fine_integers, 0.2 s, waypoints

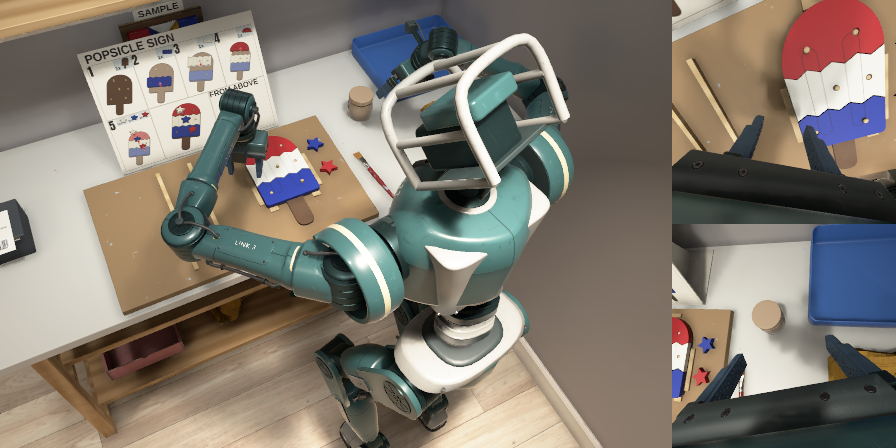R 479 -256 160, 50 5 -87, 9 -100 0, 110. L 505 178 86, 1 1 -100, -66 -75 -1, 55. Base. Camera -318 565 1158, 44 -36 -82, -59 -81 4
47873,-25614,16000,-30035,-1408,-8031,11000,50500,17816,8560,-29279,11061,-131,5540,0,0,0

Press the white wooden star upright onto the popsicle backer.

47848,-25617,16022,-30045,-1407,-8037,11000,48149,21013,8464,-30628,6367,-112,5540,-4,18,0
